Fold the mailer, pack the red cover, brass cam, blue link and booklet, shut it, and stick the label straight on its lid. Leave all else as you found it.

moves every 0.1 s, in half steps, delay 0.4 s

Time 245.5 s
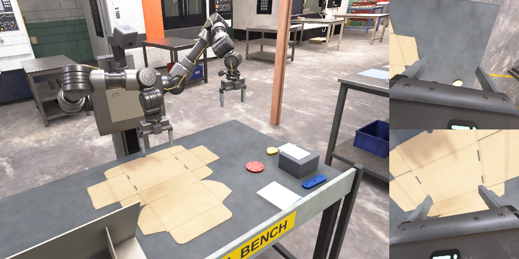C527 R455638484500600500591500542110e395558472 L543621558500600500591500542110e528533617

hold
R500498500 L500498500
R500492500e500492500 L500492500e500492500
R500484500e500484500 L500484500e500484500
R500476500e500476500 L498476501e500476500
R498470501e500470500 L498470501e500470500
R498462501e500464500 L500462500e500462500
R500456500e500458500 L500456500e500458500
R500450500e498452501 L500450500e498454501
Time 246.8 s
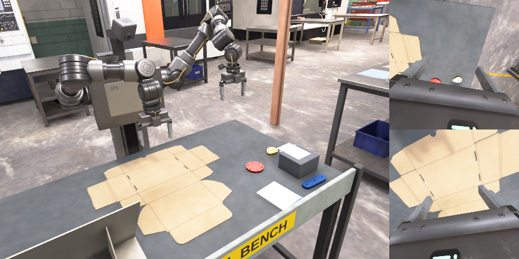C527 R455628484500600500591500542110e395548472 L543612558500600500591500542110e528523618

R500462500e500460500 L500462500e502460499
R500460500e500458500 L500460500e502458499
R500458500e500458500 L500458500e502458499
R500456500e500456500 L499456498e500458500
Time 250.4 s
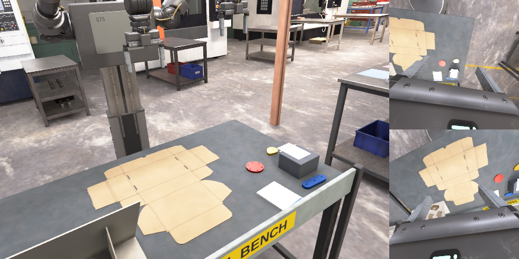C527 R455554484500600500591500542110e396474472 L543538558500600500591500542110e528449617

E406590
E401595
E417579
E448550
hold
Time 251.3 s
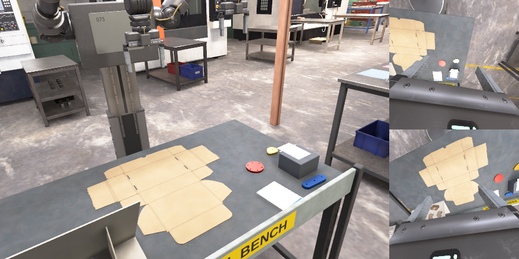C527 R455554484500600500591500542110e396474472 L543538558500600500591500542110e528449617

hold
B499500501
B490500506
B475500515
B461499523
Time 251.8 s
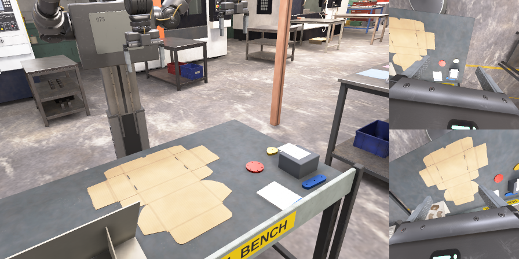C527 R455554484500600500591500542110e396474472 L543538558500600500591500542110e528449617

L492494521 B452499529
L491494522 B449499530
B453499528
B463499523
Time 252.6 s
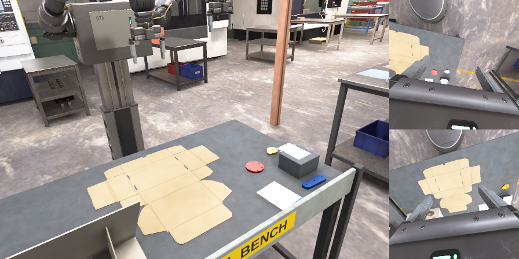C527 R452553519500600499585500553110e396474495 L531537602500600499585500553110e512449655

hold
hold
hold
hold
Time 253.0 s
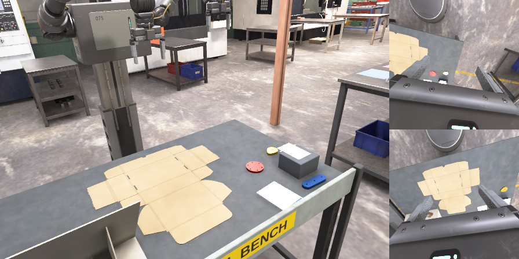C527 R453554520500600500584500554110e395474500 L530537604500600500584500554110e508449662

hold
hold
hold
hold
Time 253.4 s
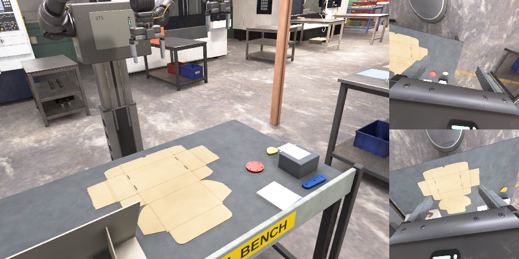C527 R452554521500600500584500554110e395474500 L530537605500600500584500553110e508449662

hold
R497500501500504500500
R499504494500510500500
R499508490501516498500
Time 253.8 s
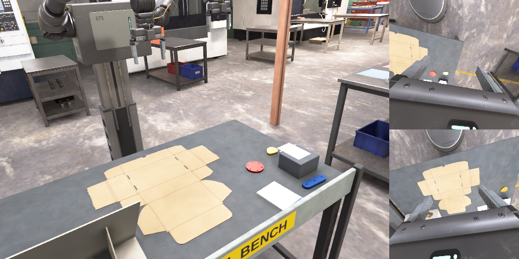C527 R453554519500600500585500553110e395474500 L531538603500600500585500553110e508449662

R498510489501520498500
R493510489501526498500
R491512487501532498500
R492514486501536498500e489512484
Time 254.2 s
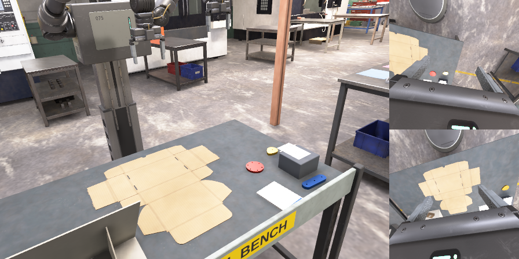C527 R452555520500600500587500549110e395474499 L530537604500600500584500553110e508449662

R492518483503540499500e487512483
R490520482503546499500e486514481
R490524479504552498500e483520478
R488524478504554498500
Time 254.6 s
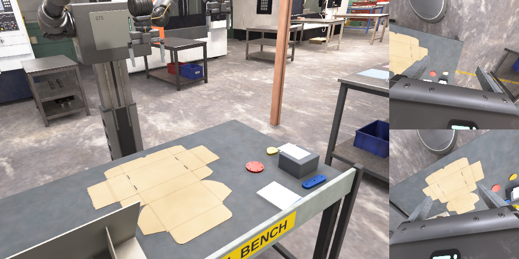C527 R451557517501600501595498530110e393477496 L530537604500600500585500553110e508449662

R484526476504558498500
R482530477503562499500
R482532477504568500500e478526474
R482534477506570499500e476526475
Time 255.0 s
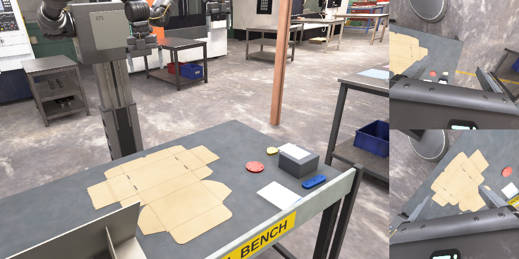C527 R449562513503600502600497494110e391480492 L530537604500600500585500553110e508449662

R480536476506574499500e472530473
R476538475507576500500e472536473
R474538474506578502500e472538473
R472542477506580502500e471538475
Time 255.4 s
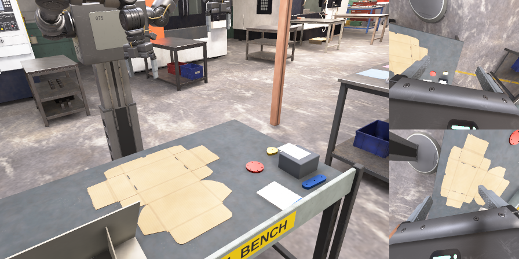C527 R446568508505600504586498449110e386487486 L530537604500600500584500553110e508449662

R471542479508582503500e468538475
R469544478508584503500e466540476
R470542481508584503500e466538479
R467544481508586503500e465538480
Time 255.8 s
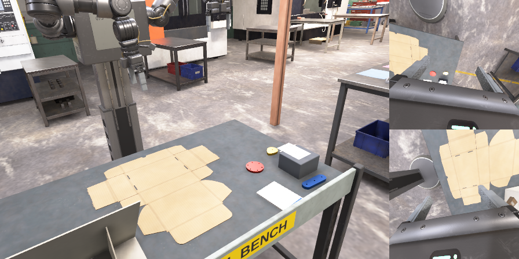C527 R441577502507600505545501411110e380494481 L530537604500600500584500553110e508449662

R464544482508584503500e462538481
R463546484508584503500e461538483
R464544486510584504500e462536485
R463542488508582505500e464536486
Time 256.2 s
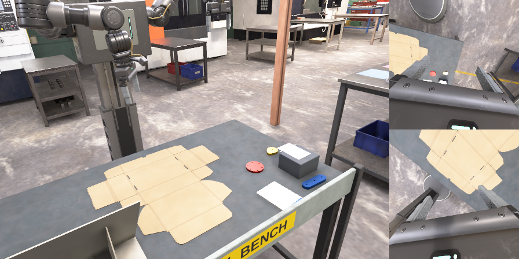C527 R435585498508599506491506401110e373502476 L530537604500600500584500553110e508449662

R460542489508582505500e461534487
R460542492508580505500
R461540494507578504500
R461538494507576504500
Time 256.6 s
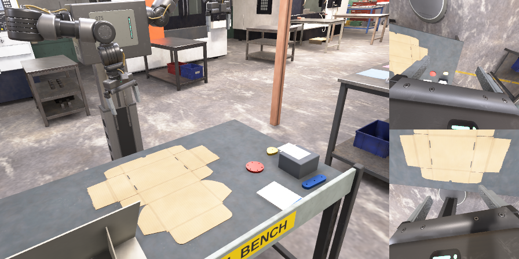C527 R426596495510599507429512431110e365510472 L530537604500600500585500553110e508449662

R463536495507572504500
R464534496507568504500e469526497
R464532496507564504500e469516497
R465528499507560504500e471516498
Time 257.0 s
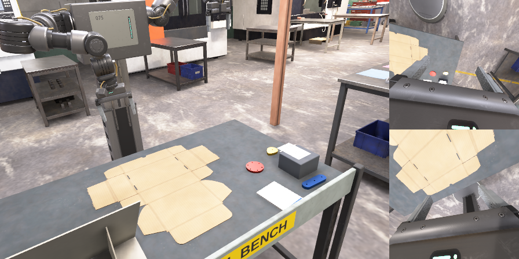C527 R419604493510599506404511476110e357518470 L530537604500600500584500553110e508449662

R467526500506556506500e472522499
R469524500504552505500e474522500
R471522501503548502500e477522502
R476520501503542502500e480516502
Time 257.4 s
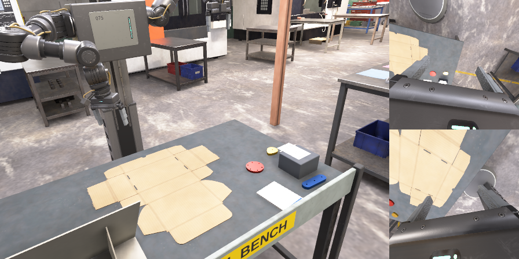C527 R411611492510599506404508528110e350524469 L530537604500600500584500553110e508449662

R477518502503538502500
R480514502502532504500
R483512501502526504500
R487508501502522501500
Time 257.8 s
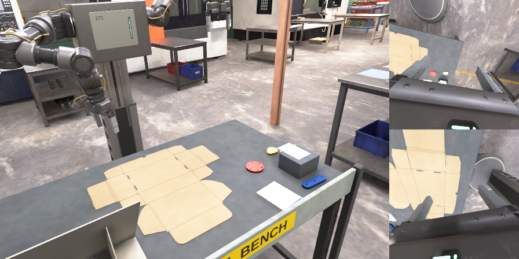C527 R404617492510599506425504566110e344529469 L530537604500600500585500553110e508449662

R490506501502516501500
R493504500502510501500
hold
hold
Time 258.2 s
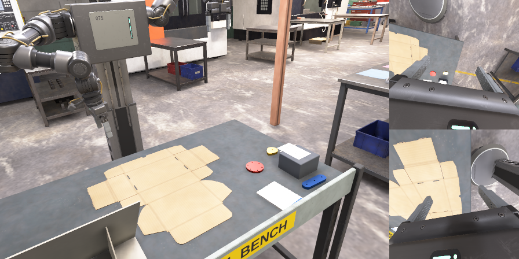C527 R400620492509599505440501580110e340531469 L530537604500600500584500553110e508449662

hold
hold
L502502504
L507508507496498502500
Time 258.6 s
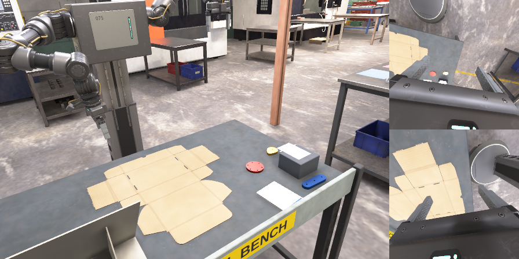C527 R399621492509599506447500585110e339532469 L530537604500600500585500553110e508449662

L511514512493498503500
L517520518491498504500
L519530522488496504500
L520538524487496506500
L518548523487498506500
L516560520486500508500e532576551
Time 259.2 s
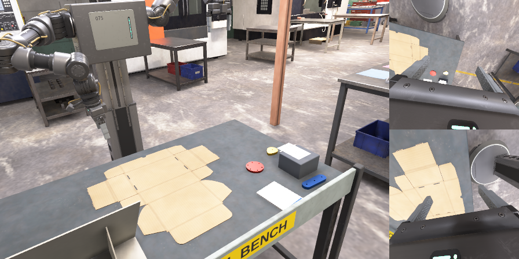C527 R399621492509599506447500585110e339532469 L531538605499600498584502554110e509451664

L512570515485500509500e534590550
L506584509484502511500e536600544
L498594499484506511500e538608533
L488598485485510512500e541616521
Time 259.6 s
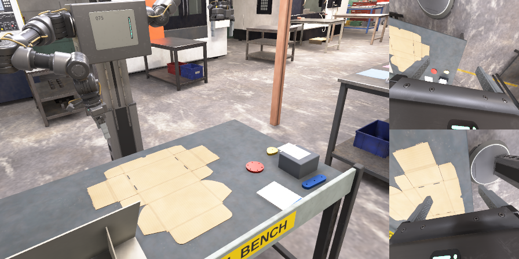C527 R399621492509599506447500585110e339532469 L535545610495599489583510555110e514462675

R500502500 L476604471485516512500e542624505
L465608454486520510500e543628485
L453608440486526510500e543626470
L442602428487532509500
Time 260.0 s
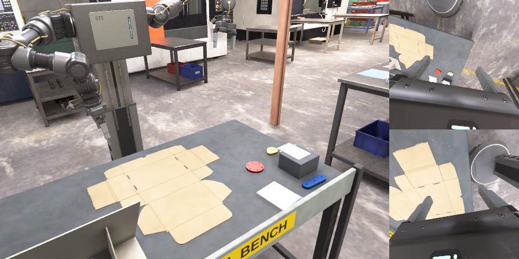C527 R399621492509599506447500585110e339532469 L537564612486596476582524551110e521483684

L431596418490536505500e541616431
L425584412492540502500e536602414
L419574407489546498500e533588395
L417564410492548495500e527572387
